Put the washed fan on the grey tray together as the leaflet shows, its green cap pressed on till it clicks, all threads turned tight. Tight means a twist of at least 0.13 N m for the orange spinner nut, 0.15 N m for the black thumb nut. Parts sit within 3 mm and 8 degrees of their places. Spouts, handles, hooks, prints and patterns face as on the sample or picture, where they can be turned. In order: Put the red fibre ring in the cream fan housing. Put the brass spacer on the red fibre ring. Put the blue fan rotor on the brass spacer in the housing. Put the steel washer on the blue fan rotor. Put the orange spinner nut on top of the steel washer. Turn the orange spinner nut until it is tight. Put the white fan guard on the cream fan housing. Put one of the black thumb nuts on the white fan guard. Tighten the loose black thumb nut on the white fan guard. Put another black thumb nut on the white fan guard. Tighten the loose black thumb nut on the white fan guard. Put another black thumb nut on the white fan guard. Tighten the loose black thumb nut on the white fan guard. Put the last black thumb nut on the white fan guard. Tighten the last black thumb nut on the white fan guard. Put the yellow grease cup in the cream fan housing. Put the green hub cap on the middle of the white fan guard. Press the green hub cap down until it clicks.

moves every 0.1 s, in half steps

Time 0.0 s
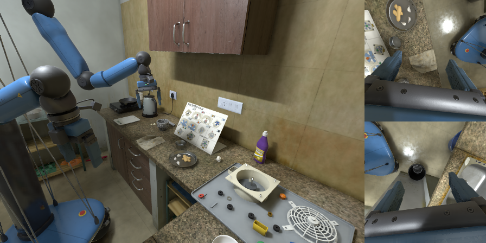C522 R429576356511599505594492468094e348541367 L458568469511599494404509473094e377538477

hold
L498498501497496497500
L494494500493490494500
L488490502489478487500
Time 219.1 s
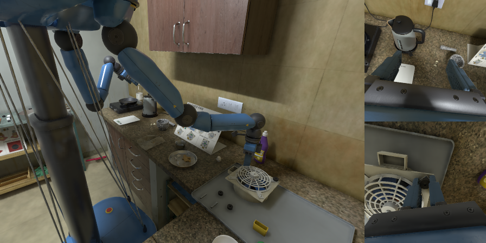C522 R583628427499600500557500582020e504561418 L408560583553571547567500426094e367578503

R498498499500608500500
R500498500498610499500
R500498500498610499500
R500500500501608498504
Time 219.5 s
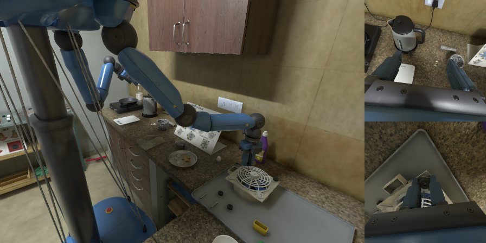C522 R583628427500600500599500515022e504561418 L407560583553571547567500426094e367578503

R500500500501604498500
R500500500500598500500
R500500500500572500500
R500500500500536500500
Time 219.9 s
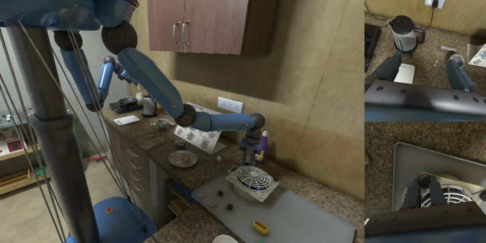C522 R583628427500600500590500456022e504561418 L407560583553571547567500426094e367578503

hold
hold
hold
hold
R500500500500518500500
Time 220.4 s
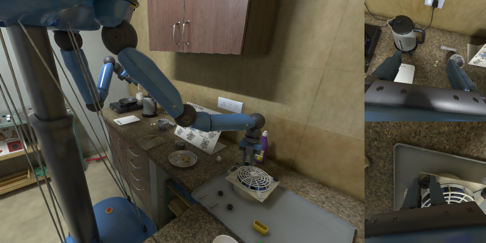C522 R583628427500600500588500453022e504561418 L407560583553571547567500426094e367578503

R500500500500536500500
R500500500500542500500
R500500500500538500500
R500500500500524500500
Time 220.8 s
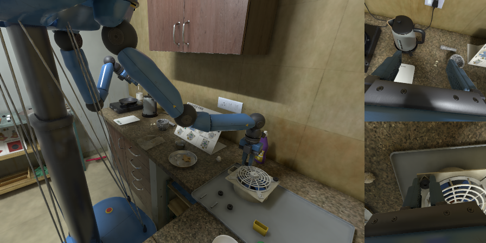C522 R583628427500600500573500432021e504561418 L407560583553571547567500426094e367578503

R500500500500508500504
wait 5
R500500500500500500510
R500500500500500500505
hold
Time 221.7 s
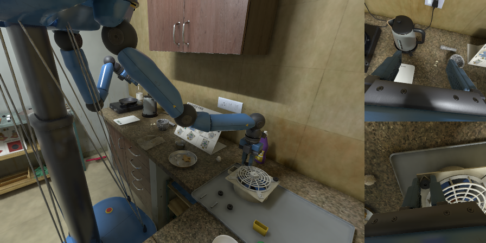C522 R583628427500600500571500429030e504561418 L407560583553571547567500426094e367578503

hold
hold
hold
R500490500
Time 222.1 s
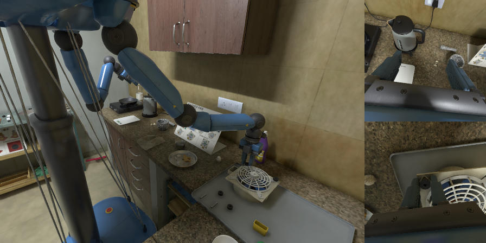C522 R583628427500600500571500429025e504561418 L407560583553571547567500426094e367578503

R500476500
R498470496500492500500
R493472490500480500500
R487480480500460500508
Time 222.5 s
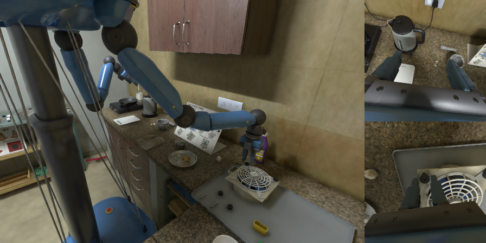C522 R582622426500600500576500434025e503562417 L407560583553571547567500426094e367578503

R480490470500436500500
R476498462500416500500
R474500458500408500500
R473498457500404500500
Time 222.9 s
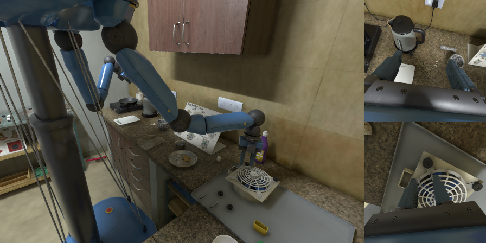C522 R577621419500600500599500487033e497566414 L407560583553571547567500426094e367578503

R473500457500402500500
R471500458499404502500
R473498457499404502500
R473498457500404500500
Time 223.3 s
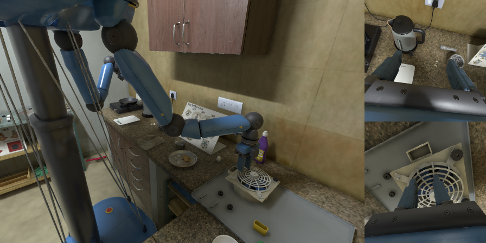C522 R571621409500600500582500557033e491569410 L407560583553571547567500426094e367578503

R473500457500402500500
R473500457500402500500
R473498457500404500500
R473500457497404500500
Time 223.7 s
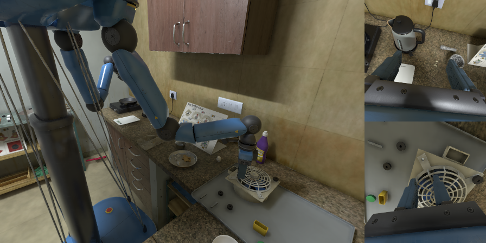C522 R565621400500600501523499597033e486572407 L407560583553571547567500426094e367578503

R473500457497404500500
R473498457500402500500
R473498457500402500500
R473500457499402502500
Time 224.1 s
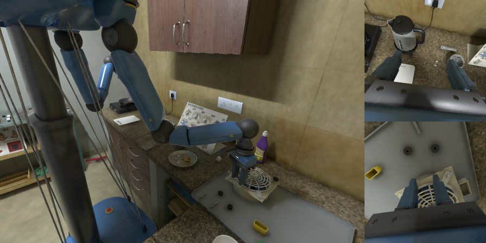C522 R559620390500600500452500587033e481574405 L407560583553571547567500426094e367578503

R473502457499404502500
R473510457500404500500
R474520458500406500500
R478536463500420500500
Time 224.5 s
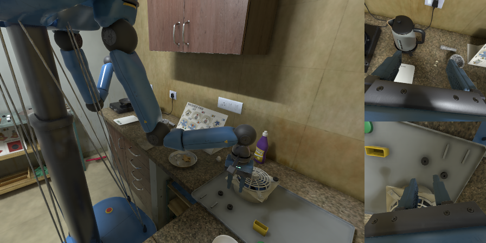C522 R554622382500600500409500542033e477576402 L407560583553571547567500426094e367578503

R482556474498440499500
R490560487498464499500
R496546495
R500528497
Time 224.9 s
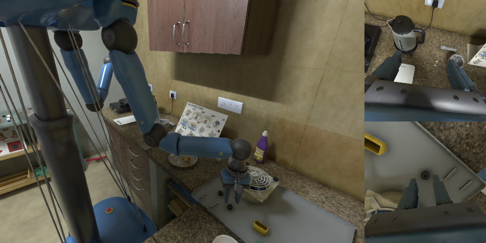C522 R551633377500600500400500504033e474576402 L407560583553571547567500426094e367578503

R500512500500500500500
hold
hold
hold
R500508500
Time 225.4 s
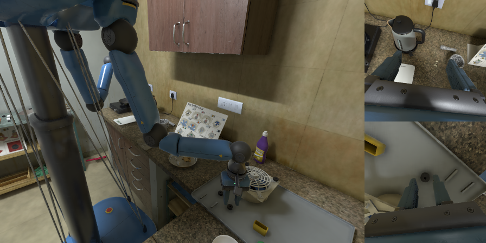C522 R551636377500600500400500504033e475576402 L407560583553571547567500426094e367578503

R500516500
R500522500
R500524500
R501520498
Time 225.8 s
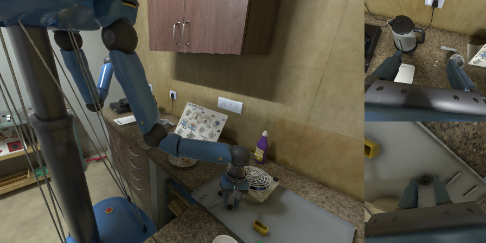C522 R551640377500600500400500504033e475576402 L407560583553571547567500426094e367578503

R500516500
R500510500
hold
hold
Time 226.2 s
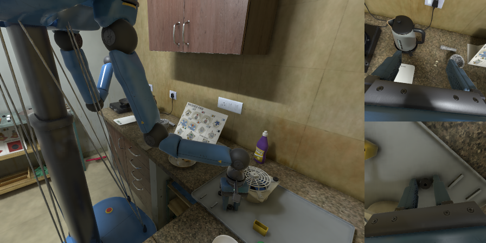C522 R551643377500600500400500504033e475576402 L407560583553571547567500426094e367578503

R500498500500500500485
hold
hold
hold
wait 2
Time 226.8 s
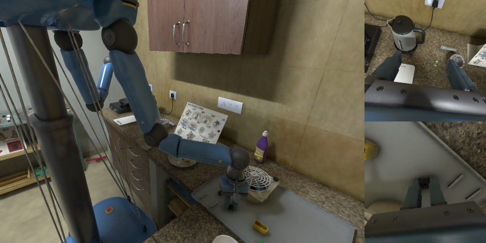C522 R551643377500600500400500504021e475576402 L407560583553571547567500426094e367578503

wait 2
R500486500
R500474500500498500500
R501468508500486500500
R503466520500472500500
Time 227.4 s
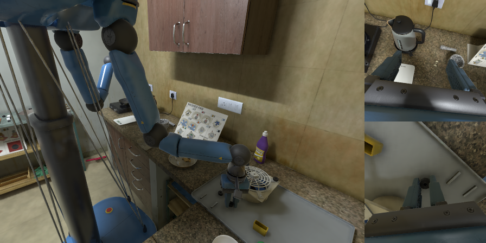C522 R551638377500600500400500500021e475576402 L407560583553571547567500426094e367578503

R508464536500450500500
R510462550499430502500
R511460558499418502500
R511458561500414500500
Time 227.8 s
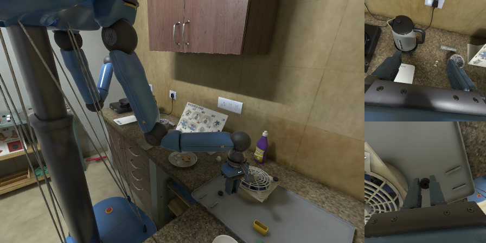C522 R553630388500600499412500453021e475576405 L407560583553571547567500426094e367578503

R513458562500412500500
R513460560502414501500
R511466551502424501500
R510476543500438500500
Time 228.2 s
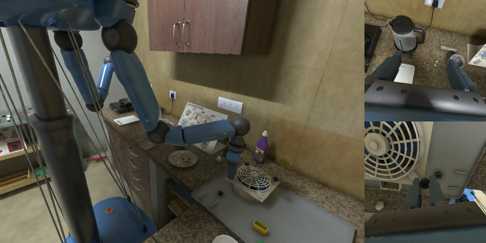C522 R555621400500600500457500410021e477576408 L407560583553571547567500426094e367578503

R505490529500458500500
R502502514502476501500
R501504506
hold
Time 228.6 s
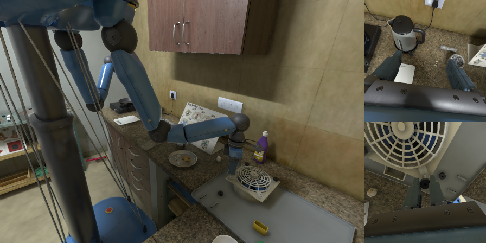C522 R556620405500600500477500403021e478576409 L407560583553571547567500426094e367578503

hold
hold
R501508498
R501516498
R500520500
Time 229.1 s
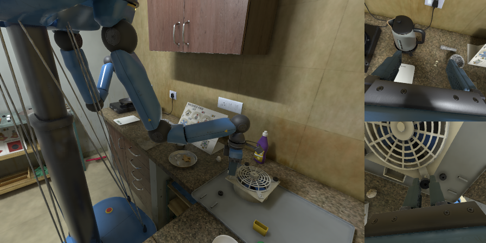C522 R557622405500600500477500403021e478576409 L407560583553571547567500426094e367578503

R498520499
R500514500
R500510500
hold
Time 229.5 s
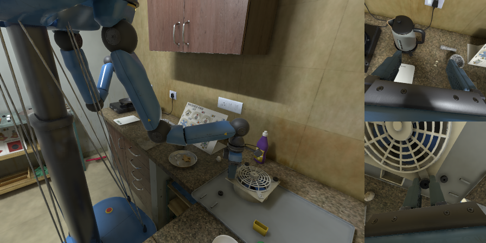C522 R557626405500600500477500403021e478576409 L407560583553571547567500426094e367578503

hold
hold
R500504500
R500506500
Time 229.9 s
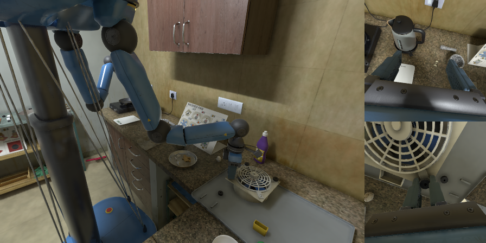C522 R557627405500600500477500403021e477576409 L407560583553571547567500426094e367578503

R500504500
hold
hold
R500502500500536500500
R500502500500574500500
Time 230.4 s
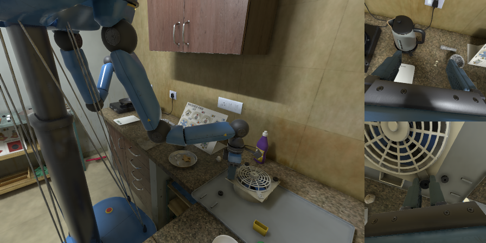C522 R557627405500600500467500406021e477576409 L407560583553571547567500426094e367578503

R500502500500594500500
R500502500500604500500
R500502500500608500500
R500502500500608500500
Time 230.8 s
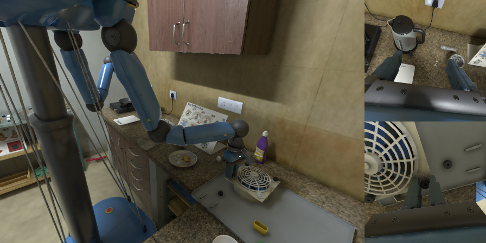C522 R557627405500600500411500454021e477576409 L407560583553571547567500426094e367578503

R500502500500608500500
R500502500500606500500
R500502500500606500500
R500502500500608500500
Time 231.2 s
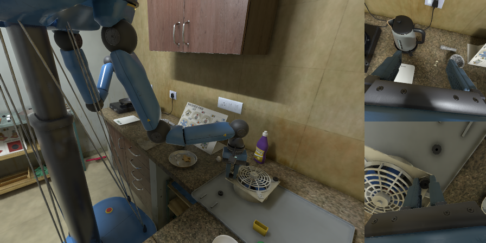C522 R557627405500600500405500532021e477576409 L407560583553571547567500426094e367578503

R500502500500608500500
R500502500500608500500
R500502500500608500500
R500502500500608500500
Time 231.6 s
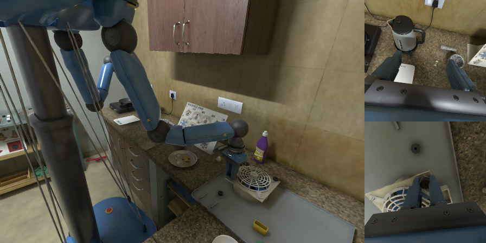C522 R557627405500600500458500591021e477576409 L407560583553571547567500426094e367578503

R500502500500608500500
R500502500500608500500
R500502500500608500500
R500502500500608500500
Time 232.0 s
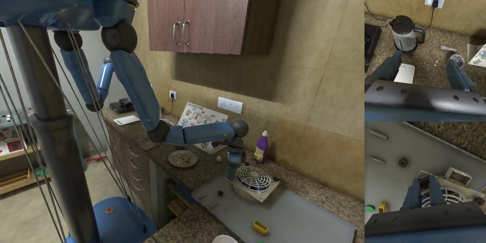C522 R557627405500600500528500596021e477576409 L407560583553571547567500426094e367578503

R500502500500608500500
R500502500500606500500
R500502500500606500500
R500502500500608500500
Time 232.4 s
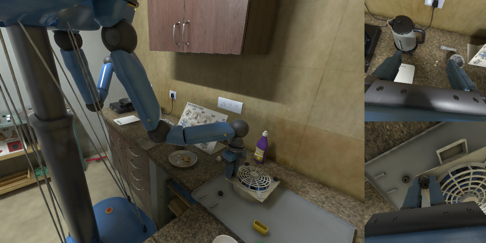C522 R557627405500600500593500537021e477576409 L407560583553571547567500426094e367578503

R500502500500608500500
R500502500500608500500
R500502500500608500500
R500502500500606500500
